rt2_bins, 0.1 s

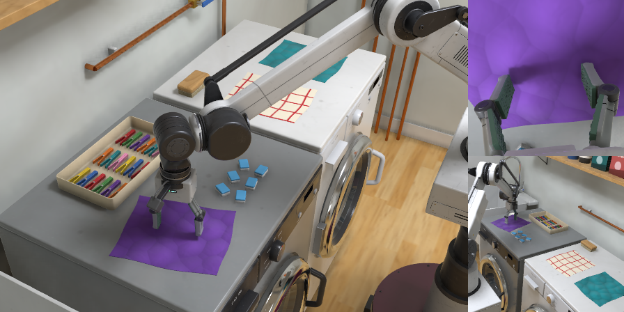R 614 582 19, 0 0 -100, 96 29 0, 83. Camera 77 1345 953, 37 -70 -62, -88 -48 2

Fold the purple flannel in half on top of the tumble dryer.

0 128 128 126 128 128 128 87
